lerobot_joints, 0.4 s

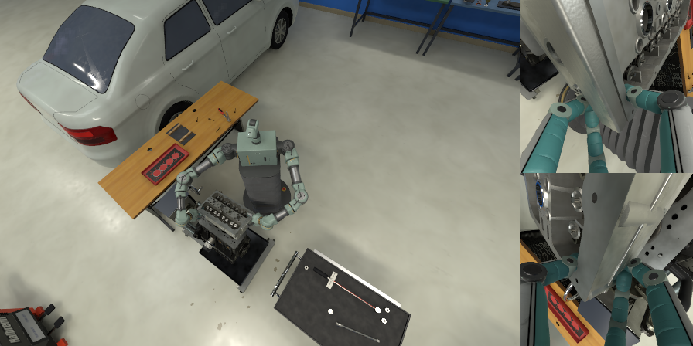R joints 91 60 -107 67 159 -132 95, 416 -486 951, -52 18 -84, 61 -61 -51, 39, tips 0 -37 146, 18 15 152, 13 18 138. L joints 79 15 -92 76 146 -79 129, 469 -85 944, -42 -55 -73, -38 -62 69, 29, tips 0 26 145, 2 -17 145, -4 -25 140. Torso joints 412. Base. Camera 984 113 2515, -49 -7 -87, 0 100 -9
{"right_j1.pos": 90.5, "right_j2.pos": 59.6, "right_j3.pos": -106.6, "right_j4.pos": 66.6, "right_j5.pos": 158.6, "right_j6.pos": -132.0, "right_j7.pos": 95.3, "right_grip.pos": 27, "right_thumb_x.pos": 0.0, "right_thumb_y.pos": -36.8, "right_thumb_z.pos": 145.6, "right_index_x.pos": 18.4, "right_index_y.pos": 15.2, "right_index_z.pos": 151.7, "right_middle_x.pos": 12.8, "right_middle_y.pos": 17.5, "right_middle_z.pos": 137.6, "left_j1.pos": 78.9, "left_j2.pos": 14.9, "left_j3.pos": -92.4, "left_j4.pos": 75.8, "left_j5.pos": 145.6, "left_j6.pos": -79.2, "left_j7.pos": 129.2, "left_grip.pos": 20, "left_thumb_x.pos": 0.0, "left_thumb_y.pos": 25.6, "left_thumb_z.pos": 144.7, "left_index_x.pos": 1.8, "left_index_y.pos": -16.8, "left_index_z.pos": 144.9, "left_middle_x.pos": -3.5, "left_middle_y.pos": -24.5, "left_middle_z.pos": 139.7, "t1.pos": 411.7, "forward.pos": 0.0, "left.pos": 0.0, "turn_left.pos": 0.0}

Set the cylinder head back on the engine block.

{"right_j1.pos": 92.5, "right_j2.pos": 59.6, "right_j3.pos": -107.5, "right_j4.pos": 66.8, "right_j5.pos": 160.1, "right_j6.pos": -133.7, "right_j7.pos": 97.0, "right_grip.pos": 17, "right_thumb_x.pos": 0.0, "right_thumb_y.pos": -10.9, "right_thumb_z.pos": 134.7, "right_index_x.pos": -30.3, "right_index_y.pos": -17.2, "right_index_z.pos": 104.3, "right_middle_x.pos": 26.4, "right_middle_y.pos": -15.4, "right_middle_z.pos": 113.5, "left_j1.pos": 79.6, "left_j2.pos": 15.6, "left_j3.pos": -92.1, "left_j4.pos": 76.5, "left_j5.pos": 146.2, "left_j6.pos": -79.6, "left_j7.pos": 129.5, "left_grip.pos": 9, "left_thumb_x.pos": 0.0, "left_thumb_y.pos": -0.3, "left_thumb_z.pos": 130.2, "left_index_x.pos": -26.8, "left_index_y.pos": 16.1, "left_index_z.pos": 109.3, "left_middle_x.pos": 9.8, "left_middle_y.pos": 5.9, "left_middle_z.pos": 121.4, "t1.pos": 413.5, "forward.pos": -0.4, "left.pos": 0.2, "turn_left.pos": 0.0}
